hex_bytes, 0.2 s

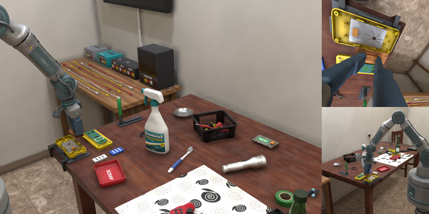R -404 705 1331, 2 97 23, -60 -18 78, 25. Base. Camera 780, -2 42 91, 100 5 0

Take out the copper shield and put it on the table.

5CC7CD8997FF80C7EFC37800800800
